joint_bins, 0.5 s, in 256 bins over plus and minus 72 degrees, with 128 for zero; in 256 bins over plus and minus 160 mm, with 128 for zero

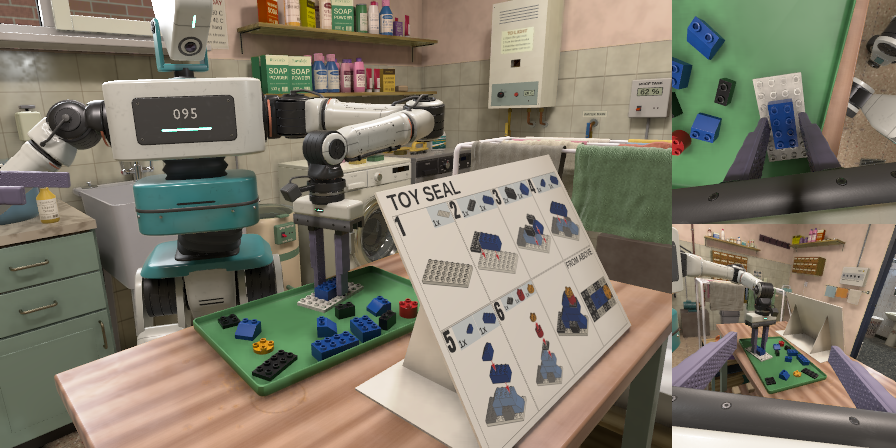R joints 17 48 4 103 -49 80 -60, 423 -192 258, 9 99 -7, 100 -9 0, 128. L joints 85 61 -95 122 -97 84 13, 376 250 28, -1 0 -100, -75 -66 0, 41. Torso joints 333. Base. Camera 1170 96 358, -95 20 -25, 22 98 -4

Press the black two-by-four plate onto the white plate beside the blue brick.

128 128 128 128 128 128 128 255 132 128 131 128 133 132 127 82 128 128 128 128
